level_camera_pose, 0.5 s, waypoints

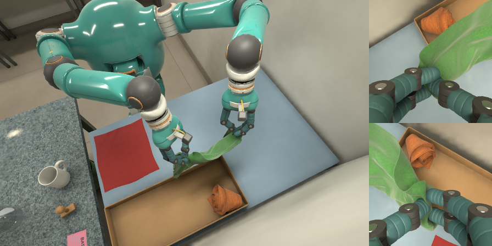R -33 528 155, 30 90 -33, -56 -11 -82, 0, tips 0 -9 146, 12 4 147, -12 4 147. L 129 512 228, 8 93 -35, -98 13 13, 0, tips 0 5 144, 12 2 144, -12 -5 147. Base. Camera 833, -5 89 45, 100 5 0
R492632289530590467444489418000t500500500i500500500m500500500 L532628307508593465402513513000t500500500i500500500m500500500 B500500500

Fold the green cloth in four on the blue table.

R488647301518596477448489415000t500517491i500486493m500486493 L528639319504597477402508519000t500485492i500508496m500514493
